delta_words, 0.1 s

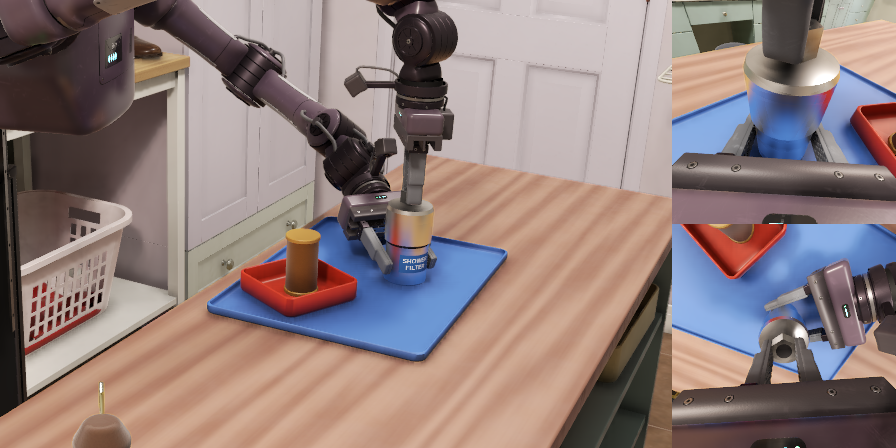R 126 459 1402, -1 100 0, -10 0 100, 24. L 126 559 1397, 38 39 -84, -91 0 -42, 58. Base. Camera 591, 2 34 94, 100 -5 0

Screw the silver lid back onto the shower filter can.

R down 1 cw 20 open 16 L up 1 tipaway 0 close 10 B500500500
